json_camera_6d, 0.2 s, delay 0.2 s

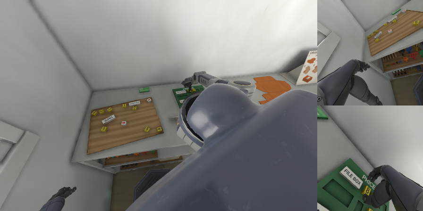R 254 -152 925, 15 57 81, -28 -76 59, 43, tips 15 18 124, 24 76 125, 6 76 126, -10 41 62, -22 40 56. L -326 387 399, 0 62 79, 46 70 -55, 96, tips 15 12 123, 21 -106 124, 4 -106 125, -13 -107 122, -28 -104 102. Base. Head -47 52. Camera 706, 0 -61 -79
{"right": {"position": [0.254, -0.152, 0.925], "rotation": [-0.947, 0.318, -0.048, -0.283, -0.756, 0.591], "gripper": 0.043, "thumb": [0.015, 0.018, 0.124], "index": [0.024, 0.076, 0.125], "middle": [0.006, 0.076, 0.126], "ring": [-0.010, 0.041, 0.062], "little": [-0.022, 0.040, 0.056]}, "left": {"position": [-0.326, 0.387, 0.399], "rotation": [0.887, -0.365, 0.284, 0.462, 0.699, -0.546], "gripper": 0.096, "thumb": [0.015, 0.012, 0.123], "index": [0.021, -0.106, 0.124], "middle": [0.004, -0.106, 0.125], "ring": [-0.013, -0.107, 0.122], "little": [-0.028, -0.104, 0.102]}, "base": [0.000, 0.000, 0.000], "head": [-0.815, 0.908]}

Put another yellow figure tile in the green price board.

{"right": {"position": [0.148, -0.130, 0.900], "rotation": [-0.919, 0.374, -0.128, -0.377, -0.731, 0.568], "gripper": 0.043, "thumb": [0.015, 0.018, 0.124], "index": [0.024, 0.077, 0.125], "middle": [0.006, 0.076, 0.126], "ring": [-0.010, 0.041, 0.065], "little": [-0.022, 0.040, 0.059]}, "left": {"position": [-0.327, 0.386, 0.400], "rotation": [0.887, -0.365, 0.284, 0.462, 0.699, -0.546], "gripper": 0.096, "thumb": [0.015, 0.012, 0.123], "index": [0.021, -0.106, 0.124], "middle": [0.004, -0.106, 0.125], "ring": [-0.013, -0.107, 0.122], "little": [-0.028, -0.104, 0.102]}, "base": [0.000, 0.000, 0.000], "head": [-0.814, 0.907]}
